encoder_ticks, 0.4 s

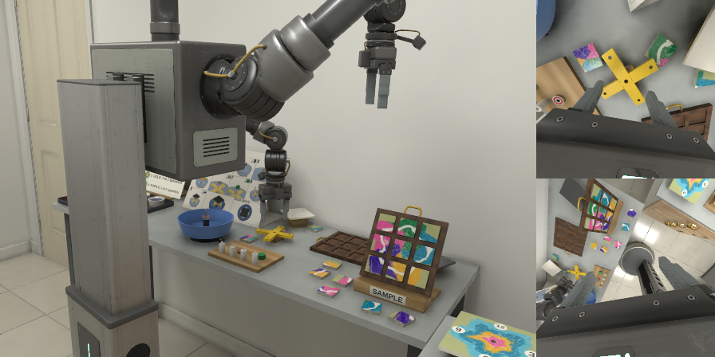R joints 153 43 -128 122 -77 42 -156, 402 -331 1338, 0 0 -100, -72 -70 0, 110. L joints 77 10 -109 61 -65 -2 28, 583 149 888, 0 0 -100, 91 -42 0, 74. Torso joints 884. Base. Camera -545 -888 1415, 70 67 -24, 69 -72 2
3793,2539,594,3437,1173,2523,276,110,2921,2167,807,2746,1306,2030,2365,74,884,0,0,2048

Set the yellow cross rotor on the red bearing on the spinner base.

3793,2540,594,3437,1173,2523,276,110,2885,2139,790,2674,1338,2038,2330,74,884,0,0,2048
